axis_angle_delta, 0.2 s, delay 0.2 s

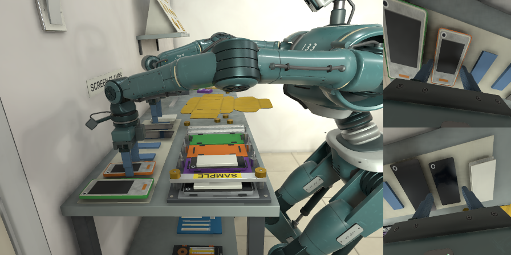R 615 -146 51, -1 -1 -100, 0 -100 1, 69. L 614 203 22, 0 -1 -100, 6 -100 1, 64. Base. Camera 382 808 343, 10 -94 -34, -99 -8 -7

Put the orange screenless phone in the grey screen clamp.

right position: 0.0 0.0 0.0
left position: 0.0 0.0 0.2; gripper: 5.6
base: 0.0 0.0 0.0
